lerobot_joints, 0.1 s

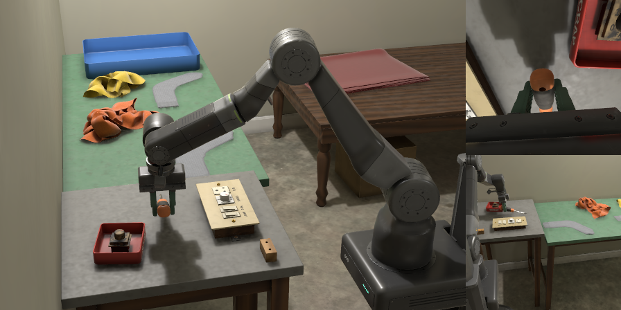R joints 11 47 71 -6 62 -94, 617 -196 52, 0 -10 -100, 100 -7 1, 32. Torso joints 385. Base. Camera 758 1290 960, -19 -87 -45, -98 22 -1
{"j1.pos": 11.0, "j2.pos": 46.5, "j3.pos": 70.6, "j4.pos": -6.3, "j5.pos": 61.9, "j6.pos": -94.2, "grip.pos": 29, "t1.pos": 385.3, "forward.pos": 0.0, "left.pos": 0.0, "turn_left.pos": 0.0}

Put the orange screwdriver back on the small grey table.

{"j1.pos": 10.5, "j2.pos": 48.3, "j3.pos": 71.8, "j4.pos": -6.1, "j5.pos": 59.1, "j6.pos": -93.5, "grip.pos": 25, "t1.pos": 385.3, "forward.pos": 0.0, "left.pos": 0.1, "turn_left.pos": 0.0}
